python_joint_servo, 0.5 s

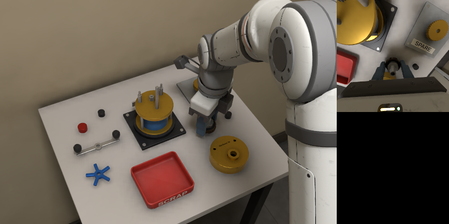R joints 15 31 106 0 43 -45, 559 -134 30, 0 0 -100, 50 -86 0, 42. Torso joints 368. Camera 92 220 763, 56 -30 -77, -44 -90 3
arm.servo_j([0.263, 0.544, 1.856, 0.003, 0.744, -0.793])
arm.gripper.move(0.042)
torso.move(0.368)

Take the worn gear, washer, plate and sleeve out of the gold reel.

arm.servo_j([0.264, 0.577, 1.864, 0.001, 0.701, -0.799])
arm.gripper.move(0.032)
